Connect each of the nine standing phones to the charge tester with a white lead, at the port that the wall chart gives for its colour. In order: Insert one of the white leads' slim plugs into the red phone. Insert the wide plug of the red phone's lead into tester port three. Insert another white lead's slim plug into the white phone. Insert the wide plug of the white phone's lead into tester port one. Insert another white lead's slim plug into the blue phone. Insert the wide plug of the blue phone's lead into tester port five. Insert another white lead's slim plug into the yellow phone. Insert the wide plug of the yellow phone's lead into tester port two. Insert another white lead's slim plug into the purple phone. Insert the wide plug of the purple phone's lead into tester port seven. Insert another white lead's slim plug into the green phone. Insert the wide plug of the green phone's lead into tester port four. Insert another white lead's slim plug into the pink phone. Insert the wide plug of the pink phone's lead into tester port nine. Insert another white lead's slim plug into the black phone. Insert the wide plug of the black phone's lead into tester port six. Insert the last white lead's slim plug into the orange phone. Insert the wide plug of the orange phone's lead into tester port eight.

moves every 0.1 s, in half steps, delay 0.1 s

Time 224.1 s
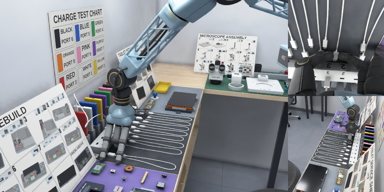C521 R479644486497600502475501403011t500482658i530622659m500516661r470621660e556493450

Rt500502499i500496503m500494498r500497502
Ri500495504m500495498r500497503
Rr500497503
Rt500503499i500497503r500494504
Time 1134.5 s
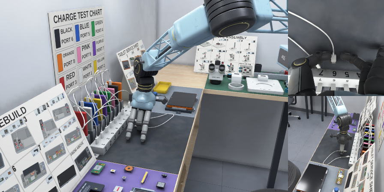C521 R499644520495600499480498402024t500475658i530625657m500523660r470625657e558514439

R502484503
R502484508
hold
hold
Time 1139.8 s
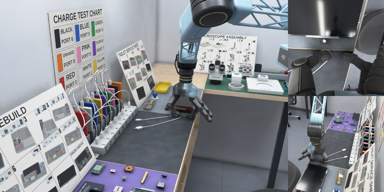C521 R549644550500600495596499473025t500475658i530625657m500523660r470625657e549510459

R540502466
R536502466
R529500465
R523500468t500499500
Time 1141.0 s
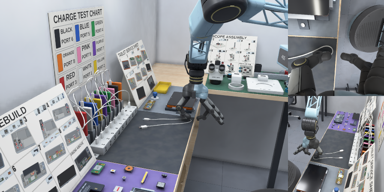C521 R558641539500600495596498473025t500475658i530625657m500523660r470625657e554506449

hold
hold
R491488500500516500500m500499500
R481476499500530500500t500502499i500498502m500496498r500498502
R472472500500536500500t500501500i500500499m500499500r500500499
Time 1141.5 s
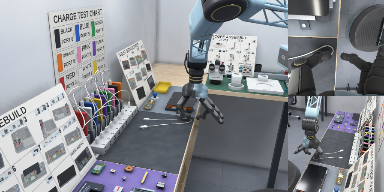C521 R557640539500600495595498469025t500475658i530625657m500523660r470625657e554504449

R465476499499536498500t500502499i500499501m500497499r500499500
R455478498499536498500t500504499i500497503m500494498r500497503e504480500
R449480499500536500500t500500501i500502498m500499500r500503497
R443482497500536500500t500500501i500503497m500501501r500504497
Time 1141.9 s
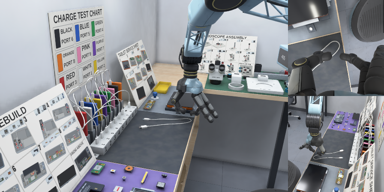C521 R550635539499600494583497444019t500477657i530622660m500520659r470620661e555498450

R437484499500534500500m500503502r500504496
R433488499500534500500m500502501
R430490498500536500500e500502500
R427492497500536500500e499508498
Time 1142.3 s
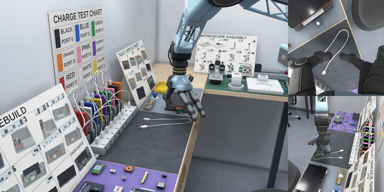C521 R536631539498600494565497424020t500477658i530624657m500520660r470624658e556495450

R427494497500536500500e497510499
R428498499501536502500e495514503
R429500501501536502500e492518507
R433502499498534501500e492518507
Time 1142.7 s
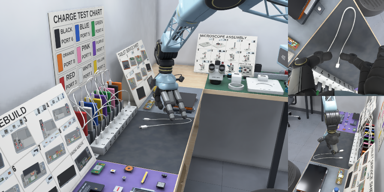C521 R521630538497600495542497409020t500477658i530625657m500521660r470625657e555497450

R436504500498534501500
R440506499501536502500
R447506500501534502500
R468504500501520502500
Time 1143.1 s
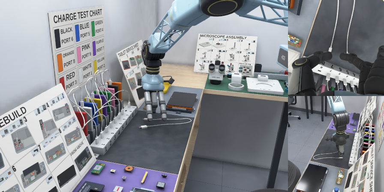C521 R507631538496600496516497401020t500477658i530625657m500521660r470625657e553502452

hold
hold
R502500499498500501500
hold
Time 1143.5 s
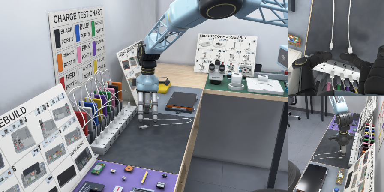C521 R503631538495600497507497400020t500477658i530625657m500521660r470625657e553504453

hold
hold
R510536517498510501500
R518568531497518499500
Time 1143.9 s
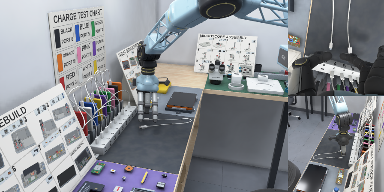C521 R503631538495600496507496400020t500477658i530625657m500521660r470625657e552503453

R515564526497514499500
R505534509
R502516499
R500512500
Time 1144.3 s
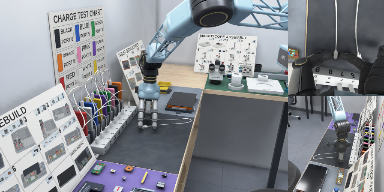C521 R505643542495600495498495400021t500477658i530625657m500521660r470625657e549510459

R500508500
hold
hold
R500504500
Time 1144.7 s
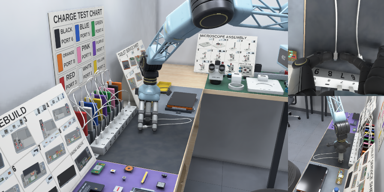C521 R505644542495600495498495400020t500477658i530625657m500521660r470625657e549511459

hold
Rt500499501
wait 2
Rt500503501m500497500
Rt500504501m500495500
hold
R501502497t500504500m500495500
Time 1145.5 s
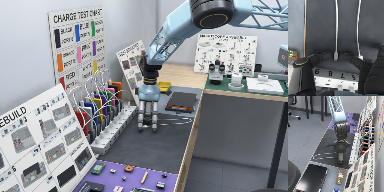C521 R505644543495600495498495400015t500479658i530625657m500518660r470625657e549511459

Rt500504500m500495500
Rm500495500
Rt500504500m500495500
Rt500499500m500499500
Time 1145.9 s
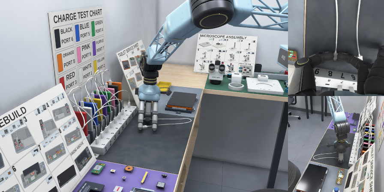C521 R505644543495600495498495400007t500482658i530625657m500513660r470625657e549511459

Rt500501499i500498502m500497498r500498502
Ri500493506m500496497r500494505
Rt500502499r500493506
Rt500503499i500492506m500495498r500492506
Ri500492506r500492506
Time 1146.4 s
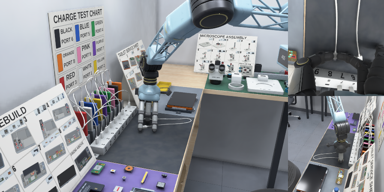C521 R505644542495600495498495400006t500482657i530619662m500512659r470619661e549511459

Ri500492505r500492506
Ri500493505r500494505
Rr500495503
hold
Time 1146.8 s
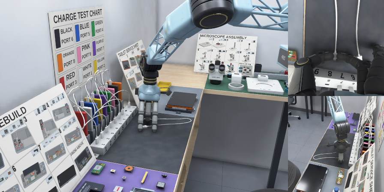C521 R505644542495600495498495400006t500482658i530613666m500511660r470611668e549511459

hold
hold
hold
R501500502
R501494502
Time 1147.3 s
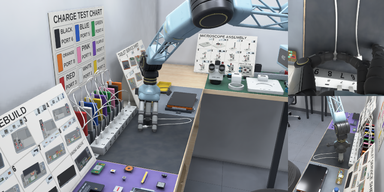C521 R505644542495600494498494400006t500482658i530612667m500511660r470609668e549511459

R500490500e502502492
R500486500t500504498i500497502r500499501
R500482500i500496502m500495498r500497502
R500480500t500505498i500495503m500494497r500494504
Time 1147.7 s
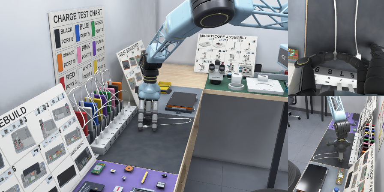C521 R505642542495600495498495400005t500483658i530609669m500511660r470608669e549511458

R500478500i500494503m500493497r500492504
R500476500i500493504m500492496r500492504
R498480501t500505497i500493504r500493504
Ri500493503r500495503
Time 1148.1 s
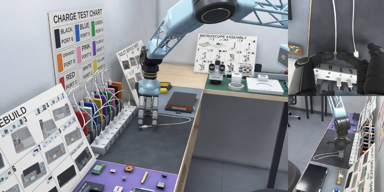C521 R505637542495600495498495400005t500483658i530601673m500511660r470600673e550507457

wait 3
Ri500499501r500498500
hold
hold
R500488509496502514500
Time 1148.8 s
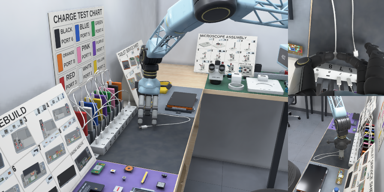C521 R505637542495600495498495400005t500483658i530595676m500511660r470594676e550507457

R500478521492504527500
R497476536491506533500
R492484543491506533500
R485492547491506533500e486484561
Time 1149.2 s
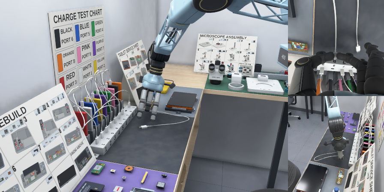C521 R504633547477597490496489401005t500483658i530595676m500511660r470594676e549500463

R482494549492506534500e484502564
R478500542492506534500
R475504533493506532500
R480510521495502519500
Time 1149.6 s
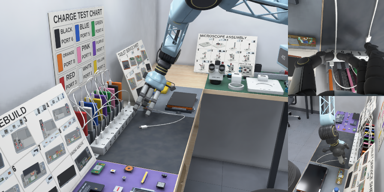C521 R499632557454588486495482402005t500483658i530595676m500511660r470594676e546498476

R484512509498500508500
R488512502
R493508499
R498512501
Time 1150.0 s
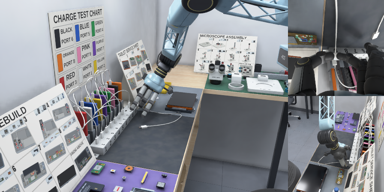C521 R495634559449584485496481402005t500483658i530595676m500511660r470594676e545501482

R500516500
R500512500
hold
hold
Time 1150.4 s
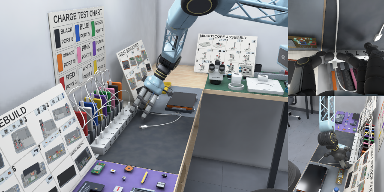C521 R495637559448584485496480402005t500483658i530595676m500511660r470594676e544503482

hold
hold
R497500506
R494500510
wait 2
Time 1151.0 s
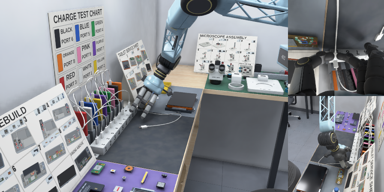C521 R495637560448584485496481402005t500483657i530595676m500511661r470594676e544503483

R500504500
R503506501
hold
R502504499
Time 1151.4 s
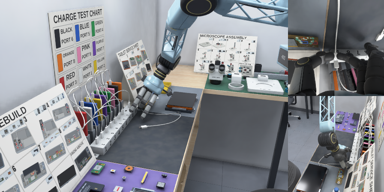C521 R495637560448584485496481402005t500483657i530595676m500511661r470594676e544504483

hold
hold
hold
hold
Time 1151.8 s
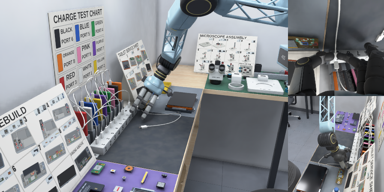C521 R495638560448584485496481402005t500483657i530595676m500511661r470594676e544504483

hold
R502498499
R503496498499500498500
R506496499498500488500
R506496499496500477500
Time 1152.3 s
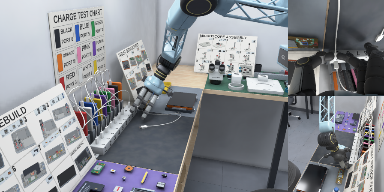C521 R495637560449585485496480402005t500483657i530595676m500511661r470594676e544504483

R504496500498500480500
hold
R497498499
R491500500
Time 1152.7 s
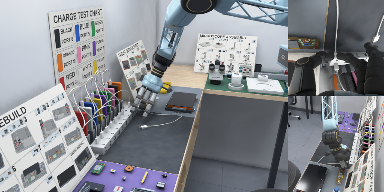C521 R497637560459590484494480402005t500483657i530595676m500511661r470594676e544502483

R494502501
R498504501t500505498m500491494
hold
hold
